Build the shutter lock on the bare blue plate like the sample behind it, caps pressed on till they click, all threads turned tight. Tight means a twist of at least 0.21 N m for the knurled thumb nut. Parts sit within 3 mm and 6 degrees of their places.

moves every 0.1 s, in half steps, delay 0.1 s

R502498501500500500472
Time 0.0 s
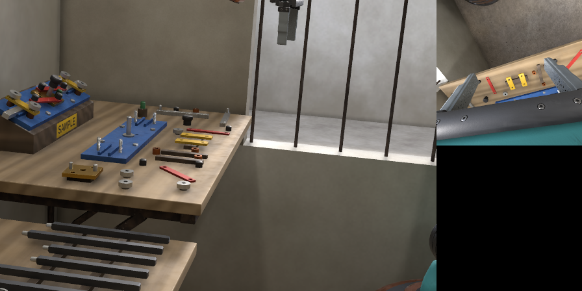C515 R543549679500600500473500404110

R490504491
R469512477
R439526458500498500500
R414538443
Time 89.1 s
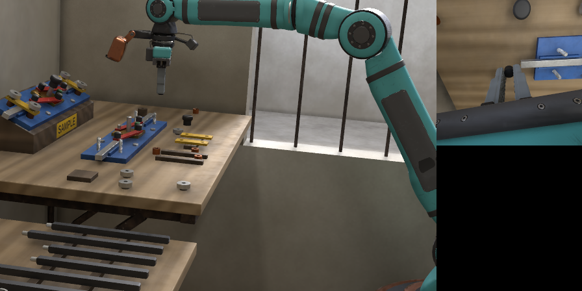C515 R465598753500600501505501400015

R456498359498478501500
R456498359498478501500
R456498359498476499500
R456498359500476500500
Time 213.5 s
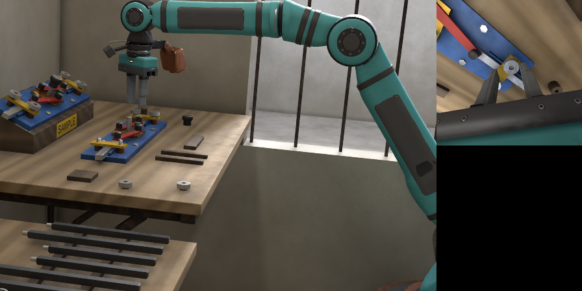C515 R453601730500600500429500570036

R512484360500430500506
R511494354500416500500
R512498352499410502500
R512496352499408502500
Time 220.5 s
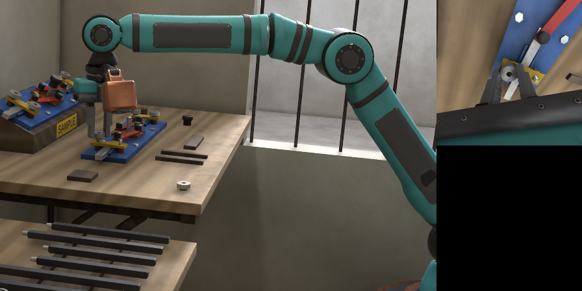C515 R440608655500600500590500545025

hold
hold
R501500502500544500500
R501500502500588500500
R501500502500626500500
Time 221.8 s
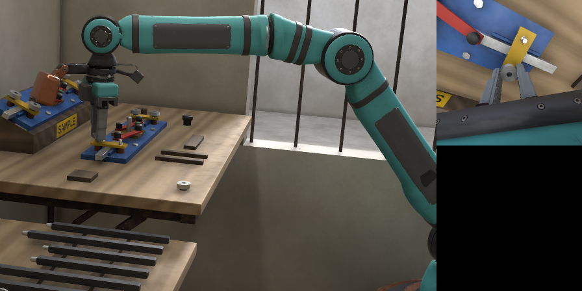C515 R439608655500600500529500404025

R504500501500646500500
R504500501500646500500
R504498501500646500500
R504498501500646500500
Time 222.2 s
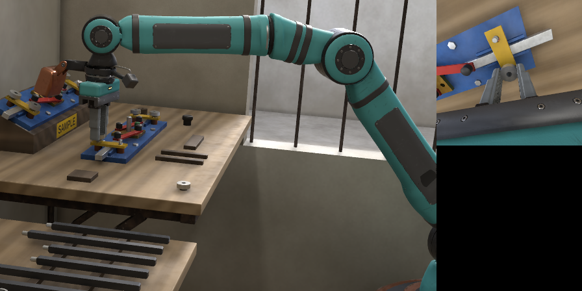C515 R439608655500600500451500413025

R504498501500646500500
R504498501500644500500
R504498501500644500500
R504498501500644500500
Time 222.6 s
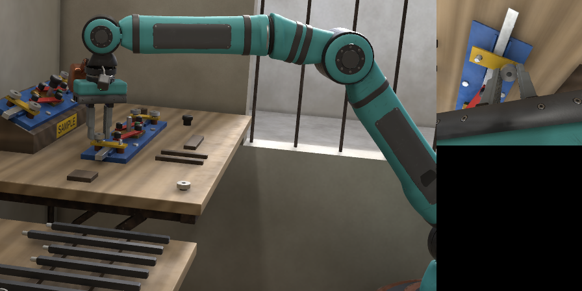C515 R439608655500600500404500473025

R502498501500646500500
R502498501500646500500
R502498501498644499500
R502498501498644499500
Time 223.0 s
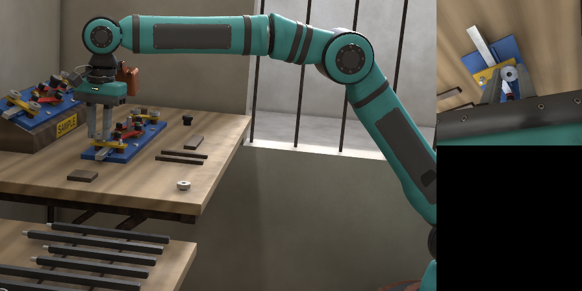C515 R440608655500600500414500551025

R502498501498636499500
R502498501500600500500
R502498501500556500510
hold
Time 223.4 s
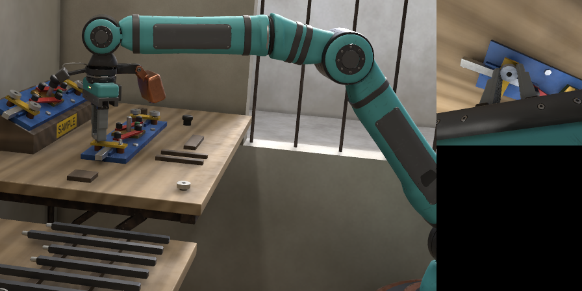C515 R440608655500600501460500592025

hold
hold
R504494501500492500500
R504496501500454500500
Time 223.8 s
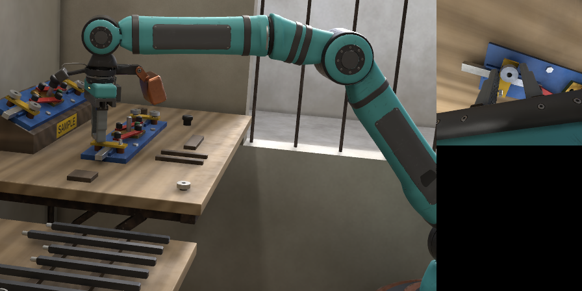C515 R440608655500600500461500592035

R502496501500408500500
R502496501500372500500
R501496502500354500500
R502496501500350500500
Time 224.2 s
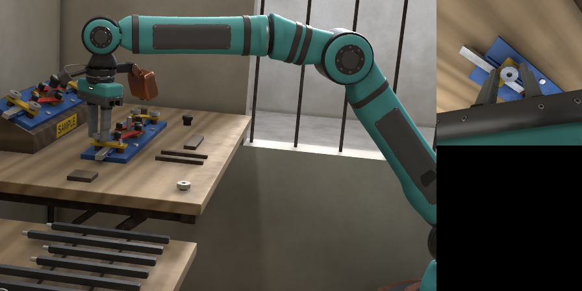C515 R439608655500600500417500556035

R504496501499348502500
R504496501499348502500
R504496501499348502500
R501496502500350500500
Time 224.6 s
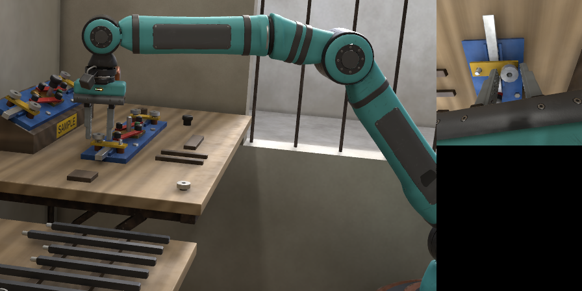C515 R440608655500600500403500476035

R501498502500350500500
R502498501500350500500
R504496501499348502500
R504496501499348502500
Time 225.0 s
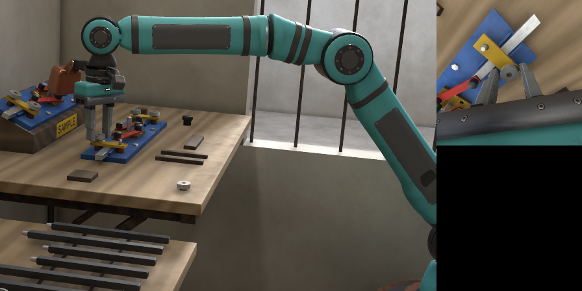C515 R440608655500600500453500412035

R502496501499348502500
R501498502500350500500
R502498501500350500500
R501496502500350500500
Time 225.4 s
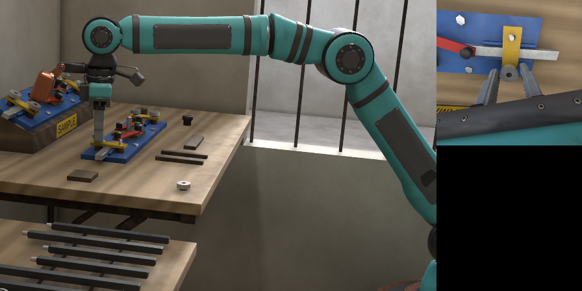C515 R440608655500600501534501406035

R502496501500348500500
R501496502498348499500
R502496501498348499500
R503496503498348499500
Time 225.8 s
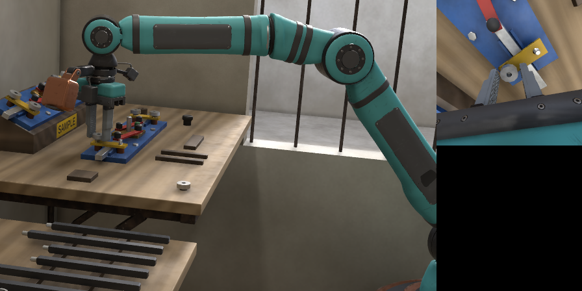C515 R439608655500600500593500462035

R504496501500350500500
R504496501500350500500
R502498501500350500500
R502498501500348500500
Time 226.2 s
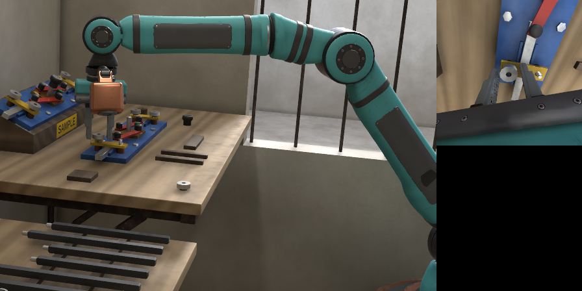C515 R440608655500600500590500543035

R501498502500356500500
R502496501500394500500
hold
hold
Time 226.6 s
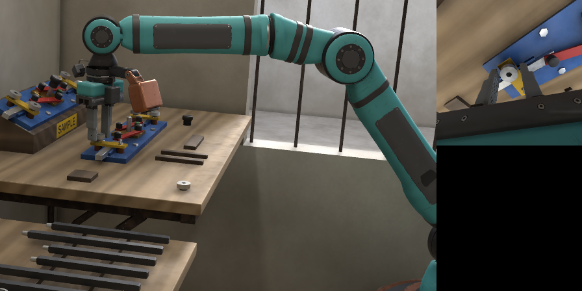C515 R440608655500600499545501589035

hold
hold
hold
R503496503500546500465
R503496503500592500500
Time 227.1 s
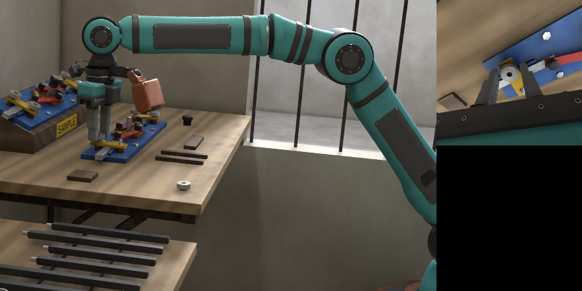C515 R439608655500600500543500590034

R501496502500634500500
R502496501500648500500
R502496501500652500500
R504496501500652500500
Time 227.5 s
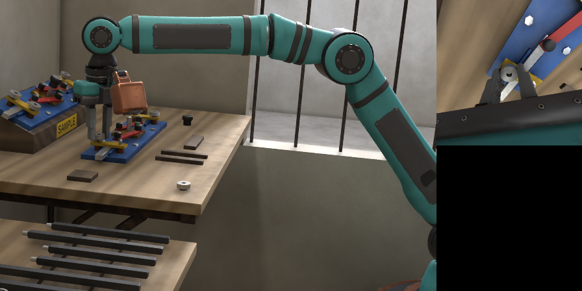C515 R439608655500600500591500542026

R504496501500650500500
R504496501499650502500
R504496501499650502500
R502496501499652502500
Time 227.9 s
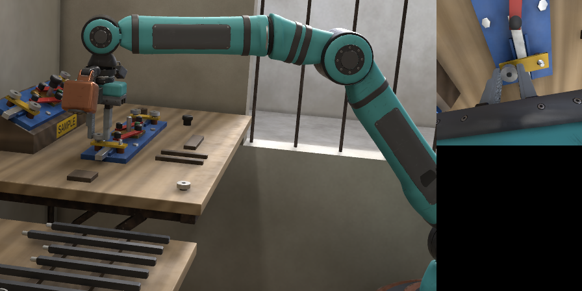C515 R439608655500600500592500461025

R502496501500652500500
R502496501500652500500
R502496501500652500500
R502496501500652500500
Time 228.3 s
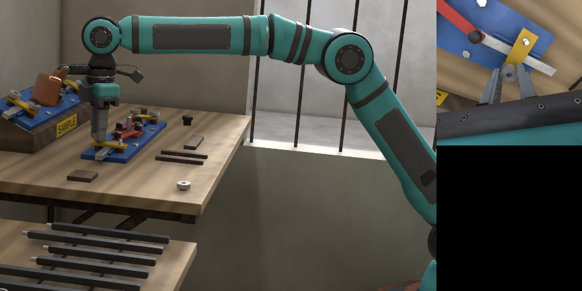C515 R439608655500600500533500405025

R502496501500652500500
R504496501500650500500
R504496501500650500500
R504496501500650500500
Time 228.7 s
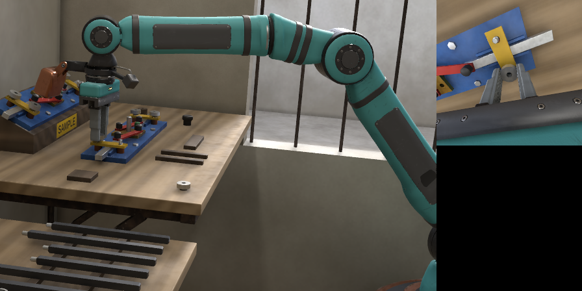C515 R439608655500600500452500413025

R504496501500652500500
R504496501500652500500
R504496501500652500500
R504496501500652500500
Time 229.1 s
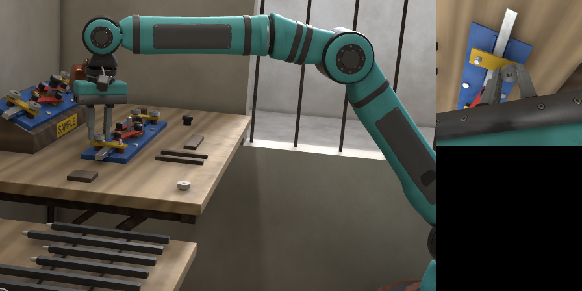C515 R439608655500600500403500477025

R504496501500652500500
R504496501500650500500
R504496501498650499500
R504496501498644499500
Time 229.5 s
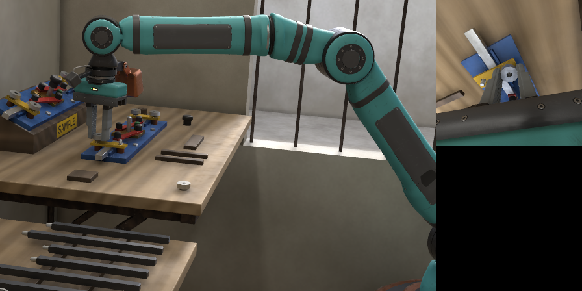C515 R439608655499600500418499557025

R504496501498606499500
R504496501498560499510
hold
hold
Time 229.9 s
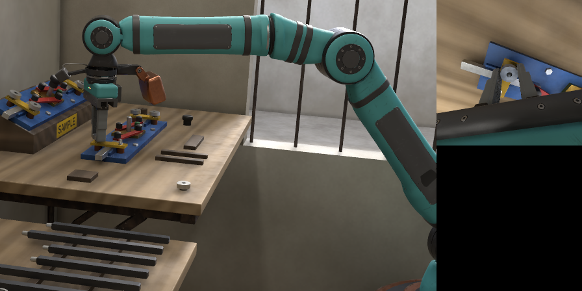C515 R440608655499600500461500592035

hold
R501498502500492500500
R501498502500452500500
R501498502500408500500
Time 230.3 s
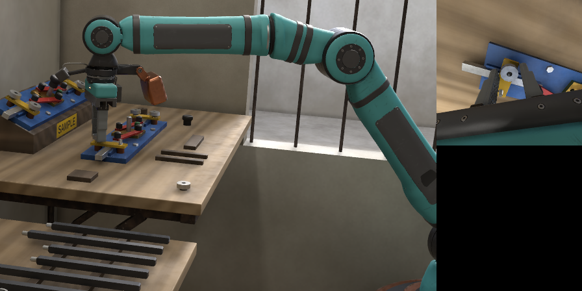C515 R440608655500600500460500592035

R502498501500370500500
R502496501500354500500
R502496501502350501500
R502496501501348502500
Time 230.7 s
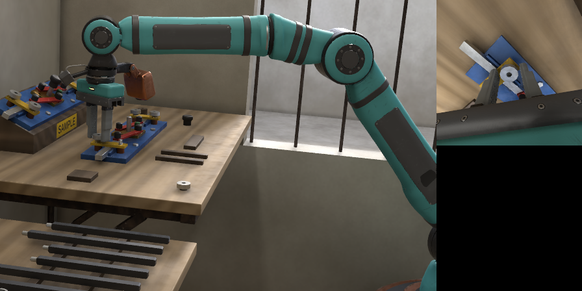C515 R440609655500600500412501547035

R502496501501348502500
R504496501499348502500
R504496501500350500500
R504498501500350500500
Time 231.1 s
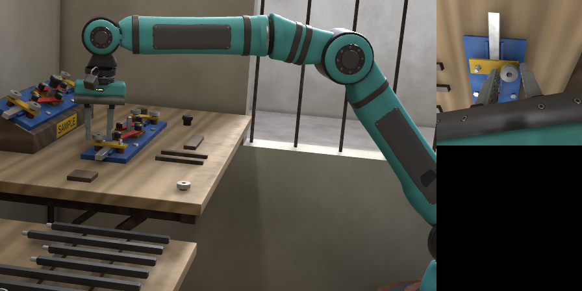C515 R439608655500600500406500466035

R502496501500350500500
R502496501499348502500
R501496502499348502500
R503496503499348502500
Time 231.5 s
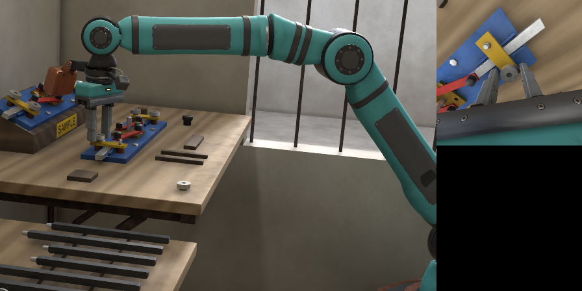C515 R439609655500600500462500407035

R503496503500350500500
R502496501500350500500
R502498501500350500500
R502498501498348499500
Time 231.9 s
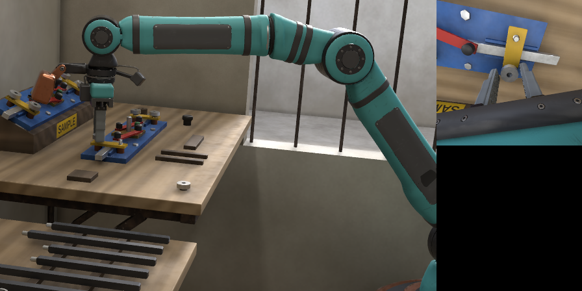C515 R440608655500600501543501410035

R502498501498348499500
R501496502500348500500
R501496502500350500500
R504496501500350500500
